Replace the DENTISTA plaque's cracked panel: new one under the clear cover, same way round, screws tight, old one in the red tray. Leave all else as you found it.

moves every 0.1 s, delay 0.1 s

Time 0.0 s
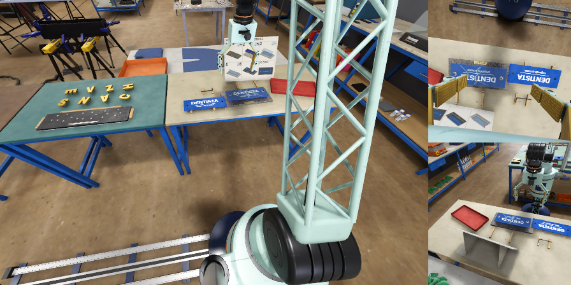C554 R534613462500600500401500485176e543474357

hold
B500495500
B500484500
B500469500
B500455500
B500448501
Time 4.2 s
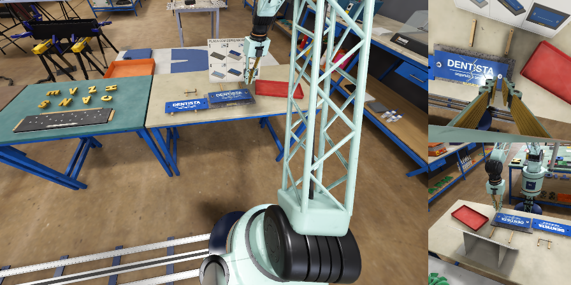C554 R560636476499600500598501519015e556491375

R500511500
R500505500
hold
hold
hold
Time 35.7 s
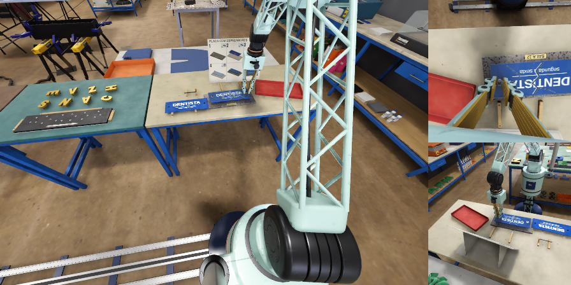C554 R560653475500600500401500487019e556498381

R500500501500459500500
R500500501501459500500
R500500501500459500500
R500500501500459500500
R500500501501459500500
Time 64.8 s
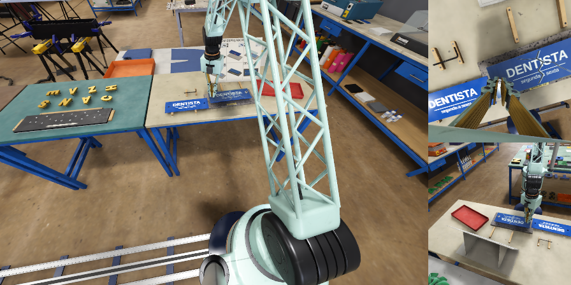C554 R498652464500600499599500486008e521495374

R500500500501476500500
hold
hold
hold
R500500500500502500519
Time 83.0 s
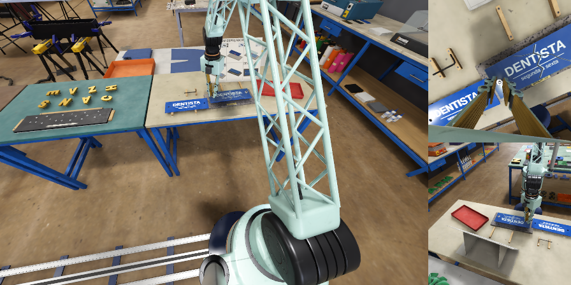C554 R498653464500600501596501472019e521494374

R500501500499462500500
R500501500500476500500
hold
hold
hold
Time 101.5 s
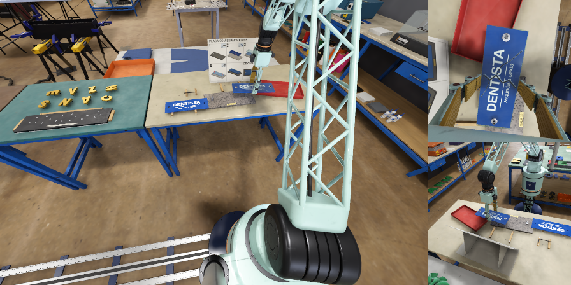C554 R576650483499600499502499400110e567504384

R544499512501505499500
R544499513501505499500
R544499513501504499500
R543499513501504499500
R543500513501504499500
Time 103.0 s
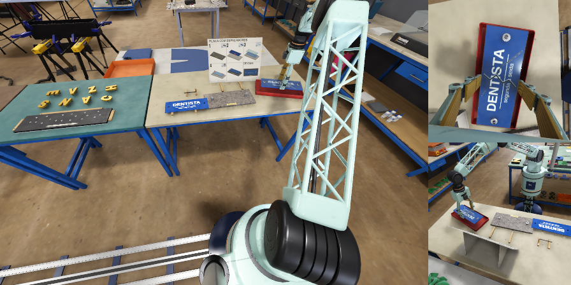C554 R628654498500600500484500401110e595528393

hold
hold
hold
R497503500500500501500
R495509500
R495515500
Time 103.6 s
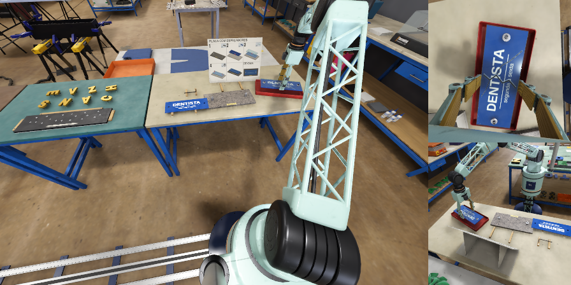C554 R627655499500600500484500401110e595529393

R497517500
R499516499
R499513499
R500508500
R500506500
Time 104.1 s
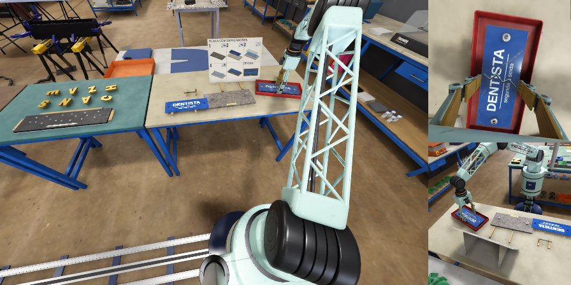C554 R626664499500600500484500401110e595533395

hold
hold
R500501500500500500510
R500501500500500500506
hold
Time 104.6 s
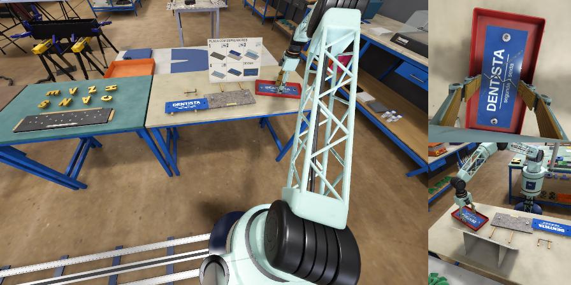C554 R626665499500600500485500401111e595533395

hold
R500498500
R500488500
R499476500
R497467499
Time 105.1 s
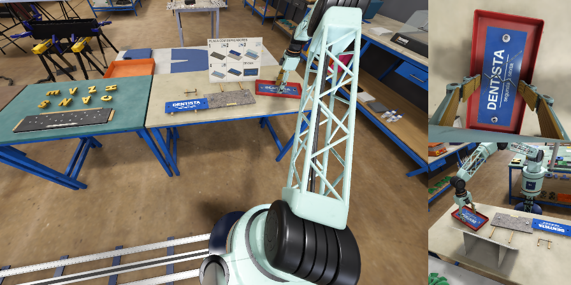C554 R626660499500600500485500401116e594531394

R493465498
R483470495
R471477491499499500500
R458488489499498500500
R450494486499497500500
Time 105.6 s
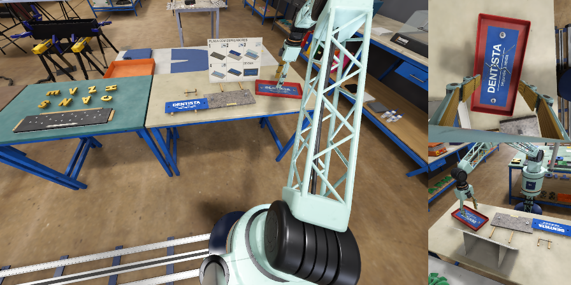C554 R615647495500600501486501401116e587517389

R446498485499497500500
R446499485499497500500
R447499485499497501500
R446499485499497501500
R447499485499497501500
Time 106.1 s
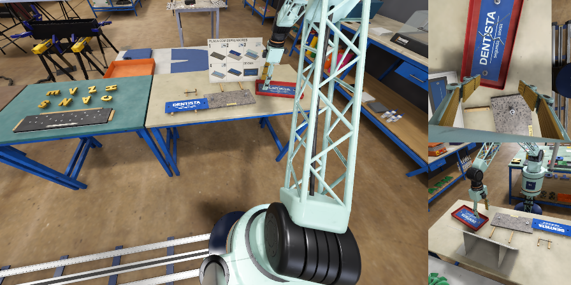C554 R586647487501600501491501400116e570504384

R446500485499497501500
R447500485499497501500
R446499485499497501500
R446499485498497501500
R447499485
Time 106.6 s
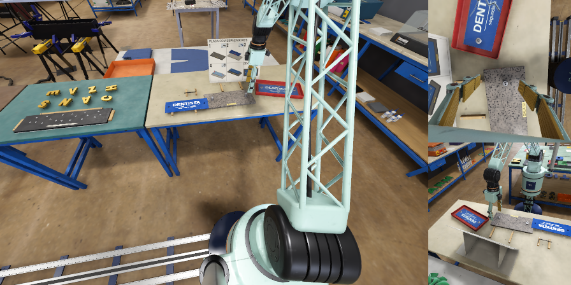C554 R558646479501600501497501400116e554497380

R446500485499498502500
R446500485499497502500
R447500485499497501500
R447500486499497501500
R446500485499497501500
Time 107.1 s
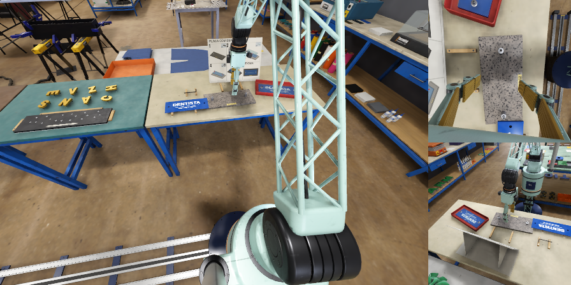C554 R529646471501600501501501400116e538492376

R446500485499497501500
R446499485500497501500
R447499485500497502500
R447500485499497502500
R446500485499497501500
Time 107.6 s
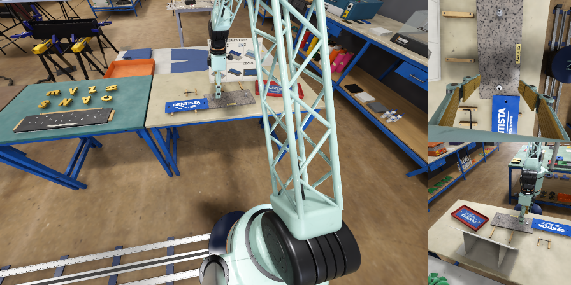C554 R501646463501600501507500400116e522490371

R446500485499497501500
R446499485500497501500
R447500486500497501500
R446500485500497501500
R446500485499497502500
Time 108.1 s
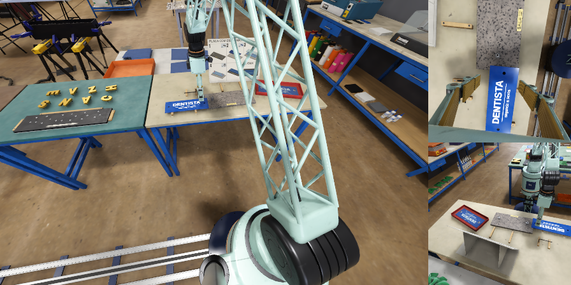C554 R472646455501600501512500401116e506491367

R449501486
R457505488500498501500
R467508491500498501500
R482511495
R494513498
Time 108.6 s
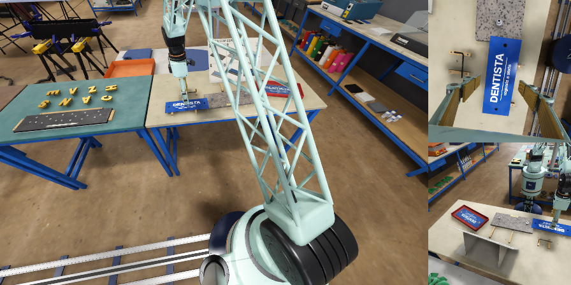C554 R453649450501600500515500401116e494495365

R499510499
hold
hold
hold
hold
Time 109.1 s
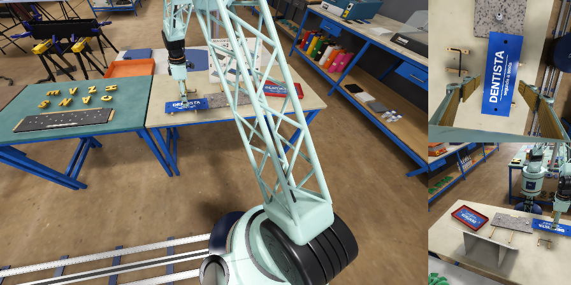C554 R452652450500600500515500401116e494496366

R501510500500500500512
R501519499
R501523499
R501518499
R501513500
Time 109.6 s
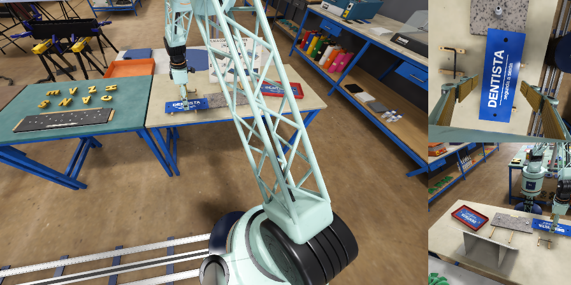C554 R453659450500600500515500401128e493499368

R500511500
R500507499
hold
hold
hold
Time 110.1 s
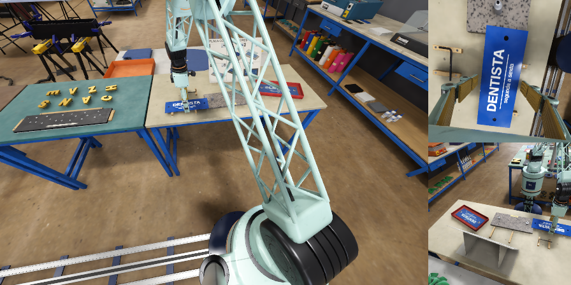C554 R453663449500600500515500401128e493501369

R500500500500500500468
hold
hold
hold
hold
hold
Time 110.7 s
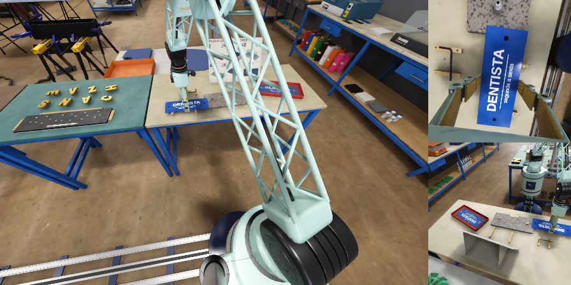C554 R453663449500600500515500401110e493501369

R500494500
R500482500
R502472501
R506469502
R517475504
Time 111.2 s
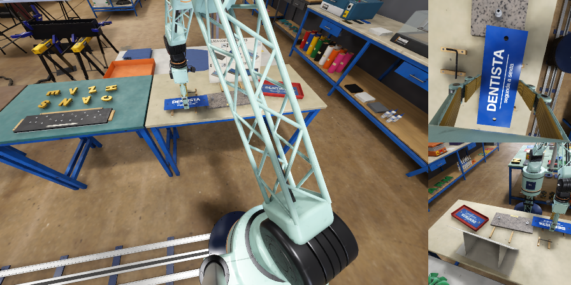C554 R454653450500600501515501401109e495496366

R531482508
R543489512
R551494514499499501500
R554498514
R555499515
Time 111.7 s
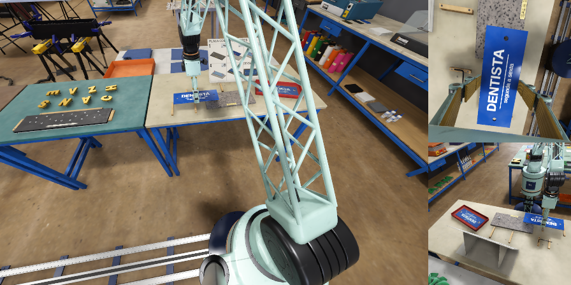C554 R476648455498600500516500401109e509491368

R554500515501500498500
R554500514
R553499514500499498500
R554499514
R554500514
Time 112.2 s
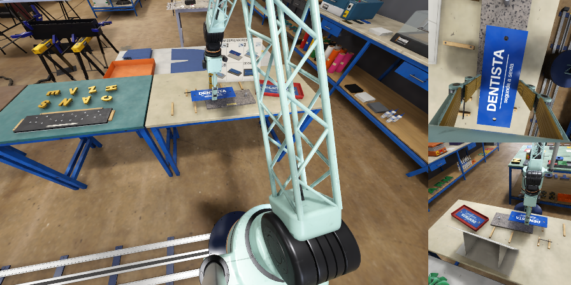C554 R504648463499600499518500402109e525491372

R554501514501500499500
R549501514
R541504512
R528507508
R514511504
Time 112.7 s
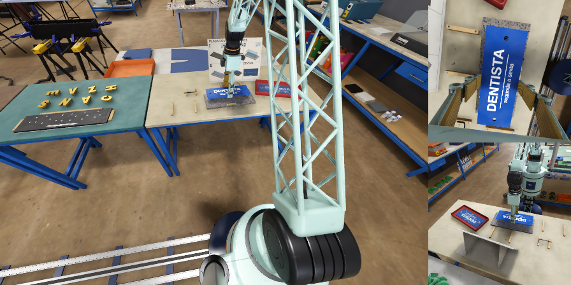C554 R527650469498600500518500402109e538493376

R504510501
R501506500
R500501499500499499500
hold
hold
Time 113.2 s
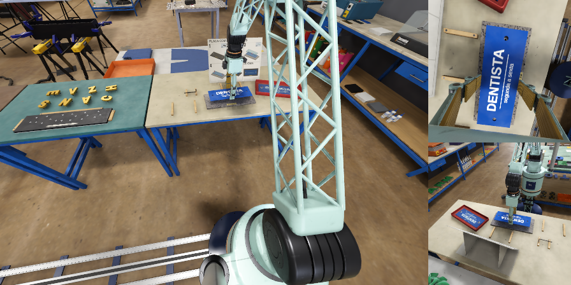C554 R529653470500600500519500402109e538495378

hold
R500500500
R500501500
R500502500
R500503500500499501500
R500503500
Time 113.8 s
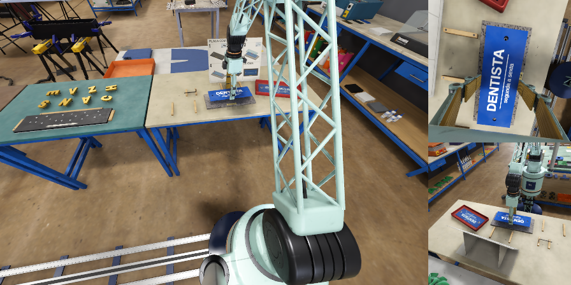C554 R529654470500600500519500402109e538495378

R500502500
R500502500
R500502500
R500502500
R500502499
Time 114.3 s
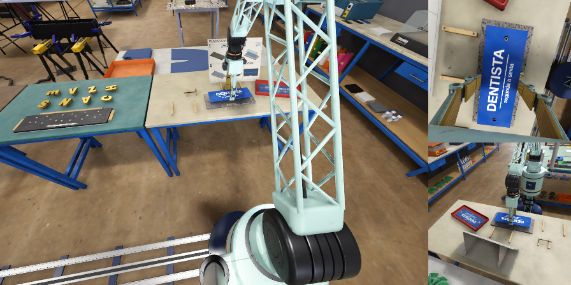C554 R529655470499600500519500402109e538496379

R500502500
R500503500
R500502500
R500502500
R500501500
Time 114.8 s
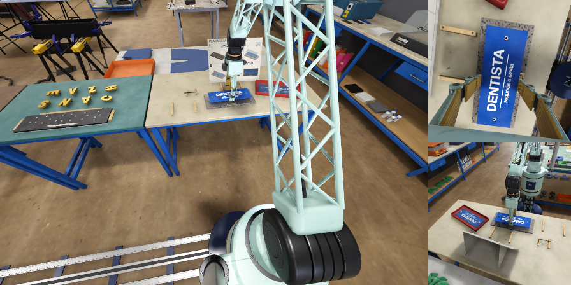C554 R529657470499600500519500402109e538497379

R500502500
R500502500
hold
hold
hold
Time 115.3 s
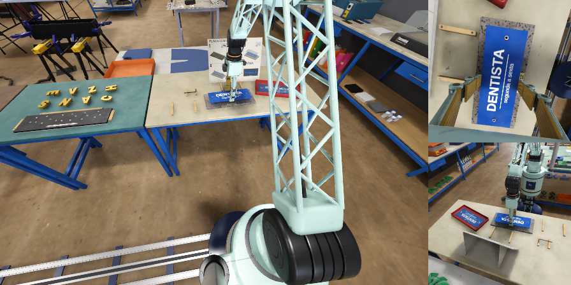C554 R529657470499600500519500402109e538497379

R500500500
hold
hold
hold
R500500500500500500510
hold
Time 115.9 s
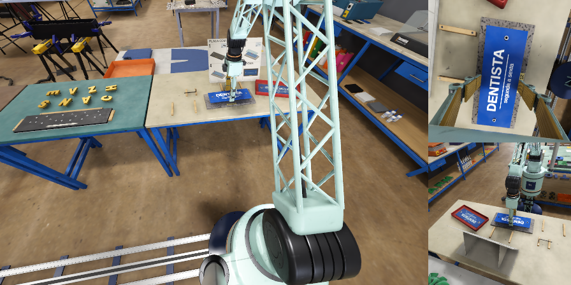C554 R529657470499600500519500402109e538497379

hold
hold
hold
R500494500
R500486500
R507482502
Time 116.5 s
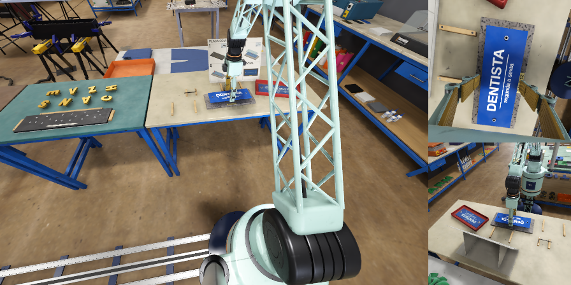C554 R529656470499600500519500402120e539495378

R517486505500501500500
R531492509500503500500
R542495512500505500500
R550498515500506500500
R552500516500505500500
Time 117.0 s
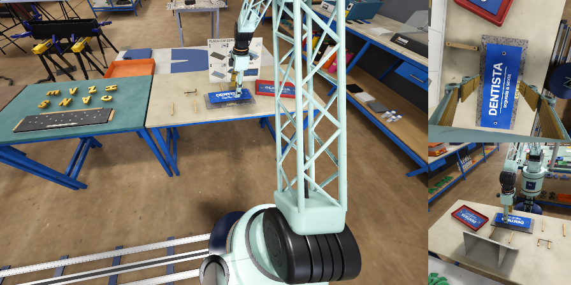C554 R543650474499600500514500401120e549496379

R552501515500505499500
R553500516500505499500
R553500516500506499500
R552501516501506499500
R551501515501505499500
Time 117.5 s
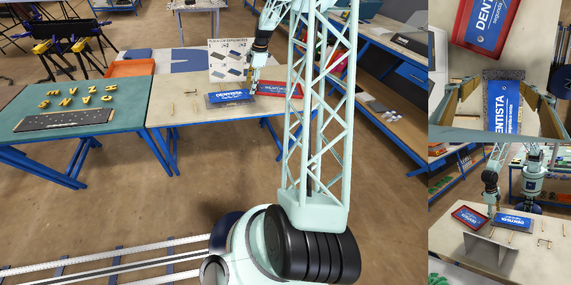C554 R571650482499600499504499400120e564503384

R552501516501505499500
R553501515501505499500
R552502516501505499500
R552500516501506498500
R552501516501506498500
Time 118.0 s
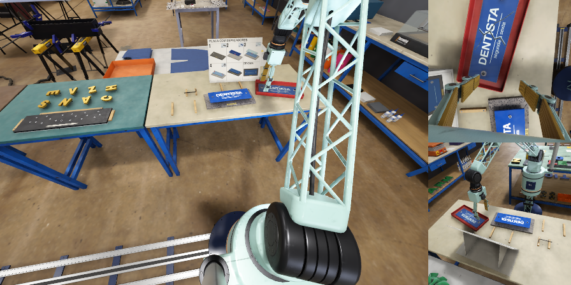C554 R598650490498600499495499400120e580513388

R551502515501505499500
R550503515501505499500
R542506513501504499500
R531509510501503499500
R518512506
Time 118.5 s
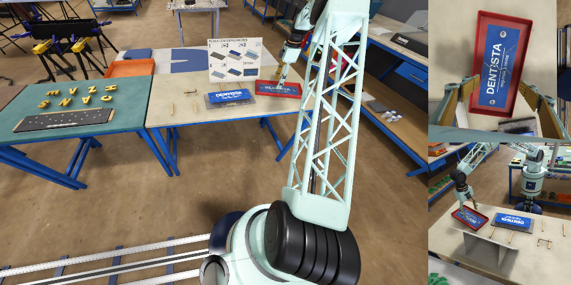C554 R623651497498600499486499401120e594527393

R506515503501501498500
R500511500
R499505500
hold
hold
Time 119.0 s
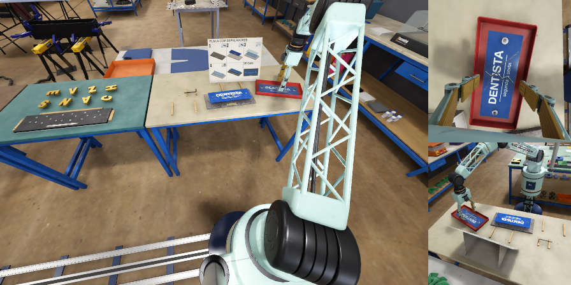C554 R626656498499600499484499401120e594530394

hold
hold
hold
R500507501
R500513501
R500516501
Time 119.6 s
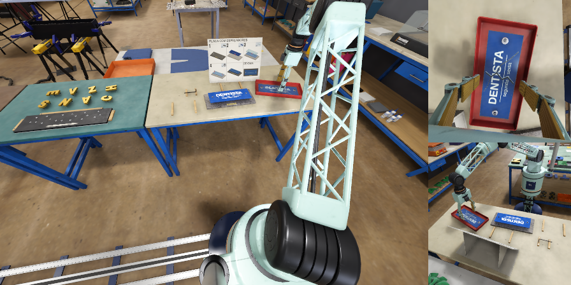C554 R626658499500600500484500401120e594531394

R500513500
R500510500
R500509499
hold
R500501500
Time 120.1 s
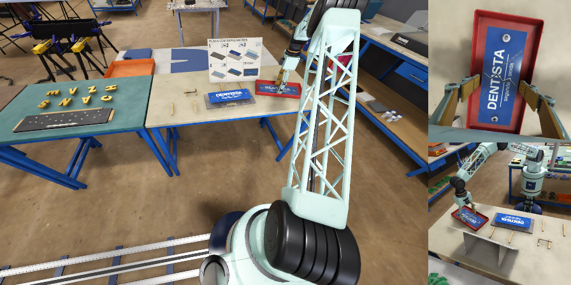C554 R626664499500600499484499401120e595533395

hold
hold
R500500500501500500476
hold
hold
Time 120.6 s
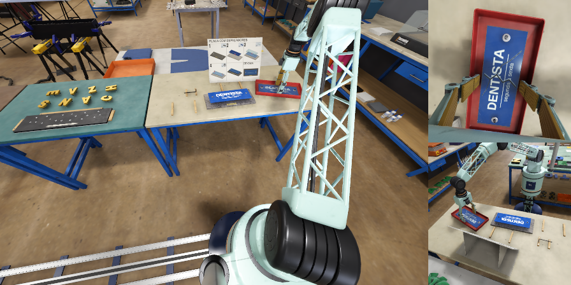C554 R626664499500600501484501401120e595532395

hold
hold
hold
hold
hold
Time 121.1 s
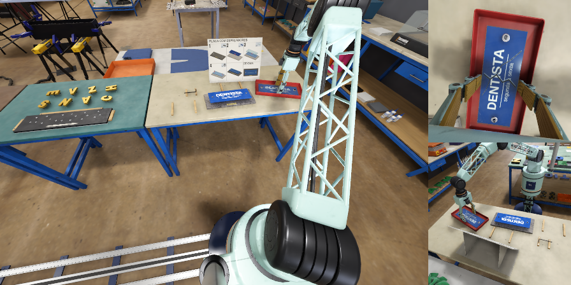C554 R626664499500600501484501401109e595532395

R500499500
R500493500
R500485500
R500475500
R498472499
R493473498
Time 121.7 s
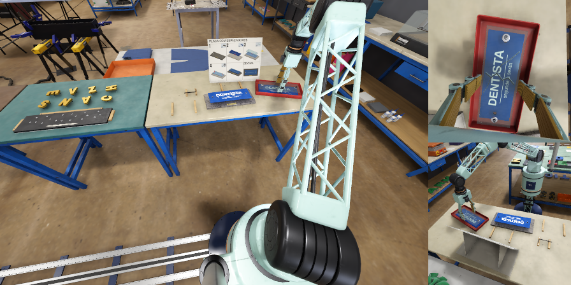C554 R626656499500600501484501401109e594528393

R486478496499499500500
R476485493499498500500
R467489490499497500500
R460493488499496500500
R457496488499495500500
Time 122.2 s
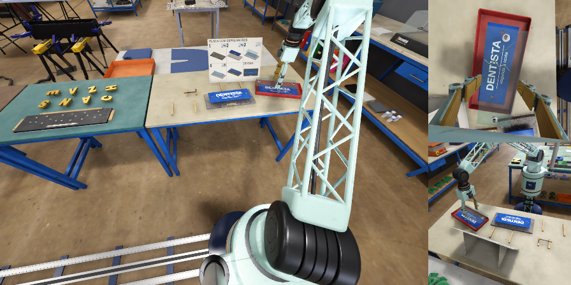C554 R612648495500600501489501401109e586516389

R456498487499495500500
R456498487499496501500
R457499487499496501500
R457499487499496501500
R456499487499495501500
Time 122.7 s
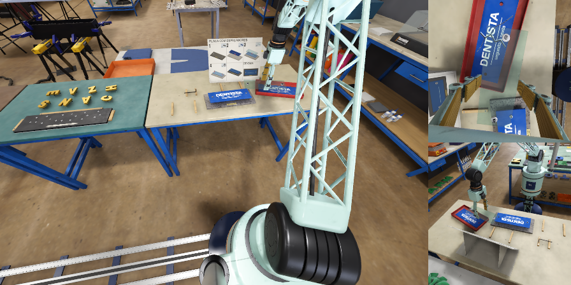C554 R589648488501600501497501400109e572506385

R456498487499495501500
R456499486499496501500
R456499487499496501500
R456499487499495501500
R457500487499495501500
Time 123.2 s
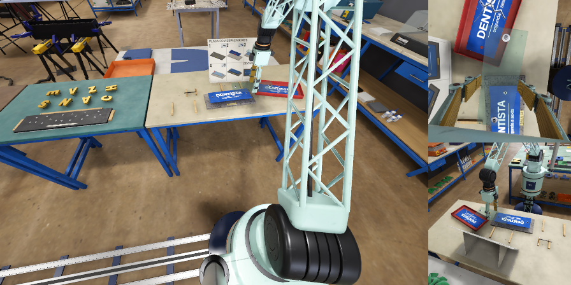C554 R566648481501600501505501400109e559499381

R457499487499496501500
R456498487499496501500
R456499487499496501500
R456500487499495501500
R459500488500495501500
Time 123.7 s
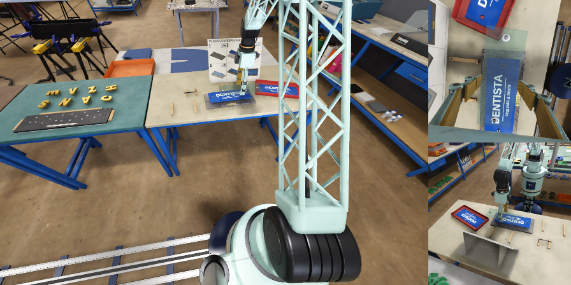C554 R543648474501600500513500401109e546494378

R463500489500496501500
R470502491
R479504494499498501500
R489507496
R496508498
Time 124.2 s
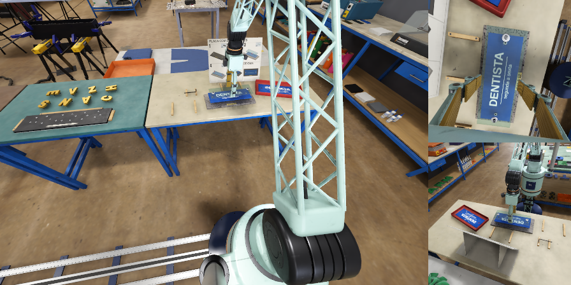C554 R529650470501600500518500402109e538493376

R500505500
hold
R500499500
hold
hold
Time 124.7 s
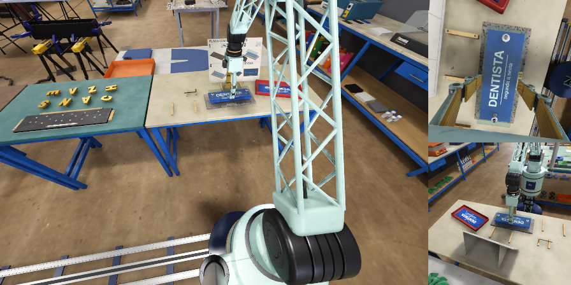C554 R529651470500600500518500402109e538494377

hold
hold
hold
R501500500
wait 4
R500501500
R500503499
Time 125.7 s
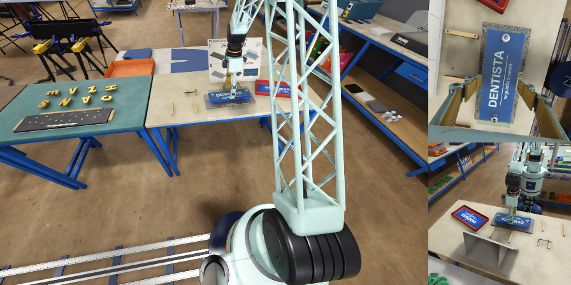C554 R529652470500600500518500402109e538494377

R501505499
R501505500
R500503500
R500502500
R500501500
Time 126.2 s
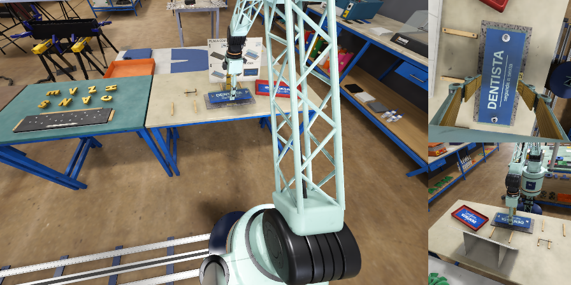C554 R529654470500600500518500402109e538495378

R500502500
R500502500
R500502500
R500502500
R500503500
